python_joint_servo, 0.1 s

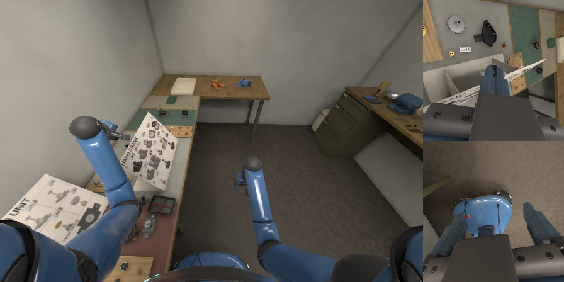R joints -6 7 108 0 -115 6, 461 -173 62, 0 0 -100, 0 -100 0, 94. L joints 27 31 121 0 -110 47, 573 462 346, 60 30 -74, 79 -36 49, 4. Torso joints 736. Base. Camera 109 1 803, 69 1 -72, 1 -100 0
right.servo_j([-0.111, 0.121, 1.884, 0.000, -2.006, 0.111])
right.gripper.move(0.094)
left.servo_j([0.463, 0.544, 2.106, -0.004, -1.915, 0.822])
left.gripper.move(0.004)
torso.move(0.736)
base.move(0.000, 0.000, 0.000)

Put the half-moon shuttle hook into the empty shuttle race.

right.servo_j([-0.109, 0.121, 1.884, 0.000, -2.006, 0.109])
left.servo_j([0.462, 0.544, 2.107, -0.005, -1.916, 0.823])
left.gripper.move(0.000)
base.move(0.021, -0.008, -0.003)
